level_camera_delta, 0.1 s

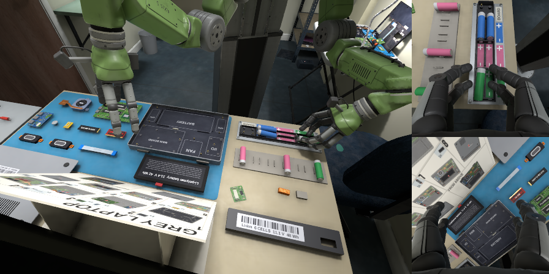R -209 310 337, -17 96 -21, -55 9 83, 126, tips 18 -74 147, 18 74 147, -18 74 147, -18 -74 147. L 337 473 404, -56 82 11, 21 1 98, 30, tips 18 23 146, 18 -23 147, -18 -23 147, -18 23 147. Base. Camera 1337, 0 76 64, 100 -1 0

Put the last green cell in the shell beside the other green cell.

R500500500i500500500 L499484490500500500517t500511500i500489500m500489499r500511500 B500500500
